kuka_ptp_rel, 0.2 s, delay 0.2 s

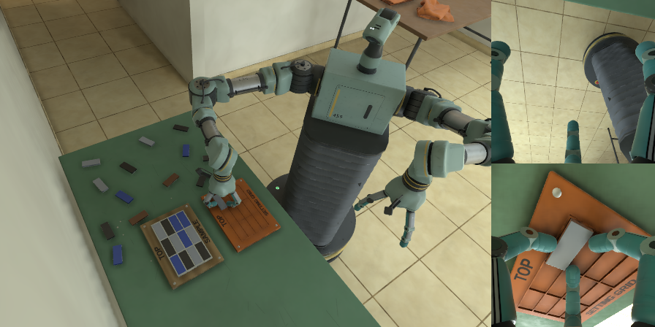R joints 84 61 -92 101 -125 100 49, 477 -363 816, 0 1 -100, -77 64 1, 40, tips 0 -28 133, 24 14 133, -24 13 133. L joints 117 24 -98 79 -108 121 -76, 533 129 1077, 0 0 -100, 0 -100 0, 142, tips 0 82 147, 71 -41 147, -71 -41 147. Torso joints 285. Base. Camera 1123 -160 1830, -64 -13 -76, -29 95 8

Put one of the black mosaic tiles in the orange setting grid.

R: PTP_REL {A1 0.89, A2 0.37, A3 0.12, A4 0.57, A5 -0.08, A6 1.00, A7 0.21}
R: GRIP(44.6)
R: SET_thumb({thumb_x 0.0, thumb_y -1.0, thumb_z 0.0})
R: SET_index({index_x 0.8, index_y 1.0, index_z -0.1})
R: SET_middle({middle_x -0.8, middle_y 1.0, middle_z -0.1})
